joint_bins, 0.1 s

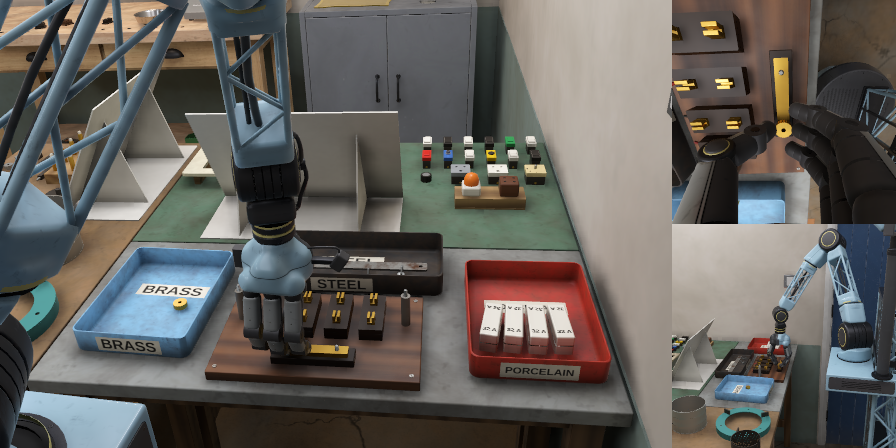R joints 66 31 48 136 -47 31 -159, 462 -184 50, 0 0 -100, -100 3 0, 20, tips 0 -22 175, 30 15 177, 0 21 178, -30 13 176. Torso joints 469. Camera -278 -450 686, 84 20 -50, 20 -98 -6

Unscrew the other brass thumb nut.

121 125 119 128 137 124 158 36 128 128 128 128 128 128 128 128 128 128 129 128 128
